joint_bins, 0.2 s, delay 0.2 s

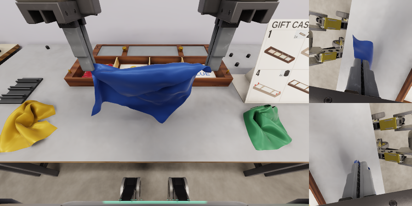R joints 116 36 -85 109 127 -104 -11, 320 -112 275, -17 0 -99, -99 0 17, 2. L joints 126 39 -96 110 131 -99 -17, 320 129 274, -17 0 -98, 98 0 -17, 2. Torso joints 327. Base. Head 0 52. Camera 115 0 412, 61 0 -79, 0 -100 0

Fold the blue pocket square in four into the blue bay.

130 131 125 142 144 135 137 3 127 133 129 143 141 132 137 0 128 128 128 128 128 128
